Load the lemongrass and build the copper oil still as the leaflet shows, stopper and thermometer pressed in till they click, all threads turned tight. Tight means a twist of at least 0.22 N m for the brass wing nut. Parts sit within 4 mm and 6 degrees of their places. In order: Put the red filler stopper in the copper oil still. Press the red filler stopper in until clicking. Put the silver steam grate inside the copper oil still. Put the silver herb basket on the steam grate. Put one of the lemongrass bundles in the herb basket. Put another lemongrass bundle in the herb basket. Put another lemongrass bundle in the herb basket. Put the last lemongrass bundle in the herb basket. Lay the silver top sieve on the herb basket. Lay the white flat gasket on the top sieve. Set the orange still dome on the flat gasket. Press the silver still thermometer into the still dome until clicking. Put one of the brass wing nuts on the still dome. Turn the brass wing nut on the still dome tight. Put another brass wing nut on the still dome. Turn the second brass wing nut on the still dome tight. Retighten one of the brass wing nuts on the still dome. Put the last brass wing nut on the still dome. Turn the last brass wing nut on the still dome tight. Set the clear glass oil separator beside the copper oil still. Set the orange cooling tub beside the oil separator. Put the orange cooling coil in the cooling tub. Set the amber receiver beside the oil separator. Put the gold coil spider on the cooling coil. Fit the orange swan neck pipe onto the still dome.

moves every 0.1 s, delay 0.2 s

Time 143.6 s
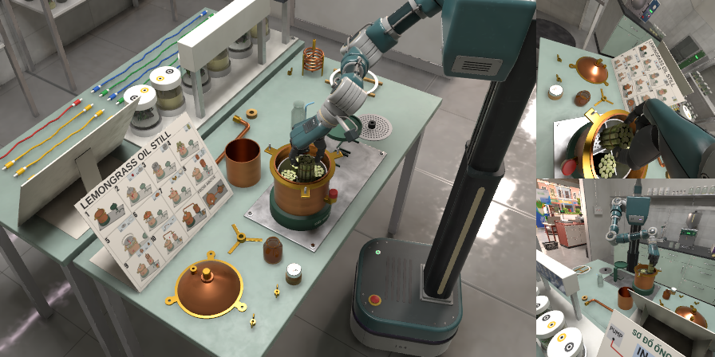C547 R520752503504599510402506482026t515518624i515574625m506545563r490543556l478542551e564720581

R501510500
R501511500
R501514500
R501517499
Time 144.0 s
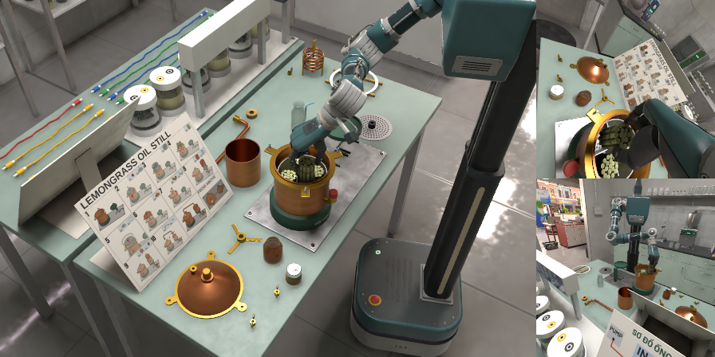C547 R520755503504599509402506482026t516518624i515574625m506545563r490543556l478542551e565721582

R501522499
R501527500
R501529500e506505502
R501526500
